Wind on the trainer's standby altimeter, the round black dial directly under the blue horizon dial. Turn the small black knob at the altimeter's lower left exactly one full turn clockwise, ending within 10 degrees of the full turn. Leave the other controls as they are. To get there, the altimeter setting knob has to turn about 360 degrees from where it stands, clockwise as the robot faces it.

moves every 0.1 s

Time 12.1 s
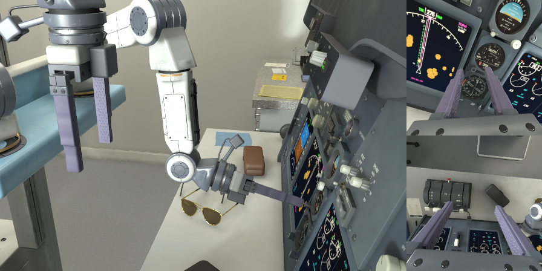C523 R461557364500600500518500598080e404463400 L547608415595526483496455411040e476519437

L449486509
L451487509
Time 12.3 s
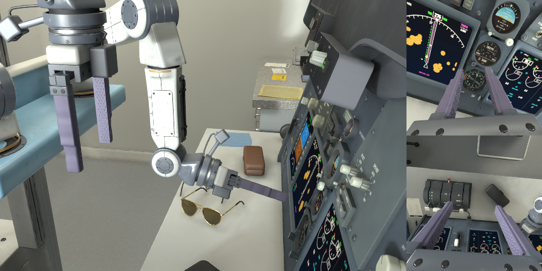C523 R461557364500600500518500598080e404463400 L539606417595527483496455411040e472516435

L458488508
L471492506
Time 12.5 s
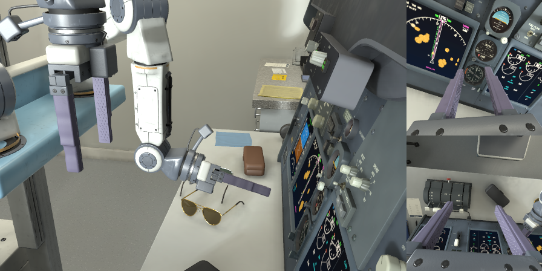C523 R461557364500600500518500598080e404463400 L531603418595527483496455411040e468513433

hold
hold
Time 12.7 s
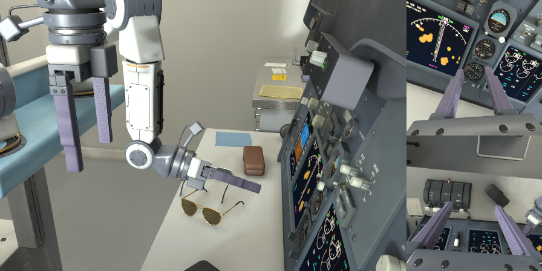C523 R461557364500600500518500598080e404463400 L527602419595526483496455411040e466512432

hold
hold
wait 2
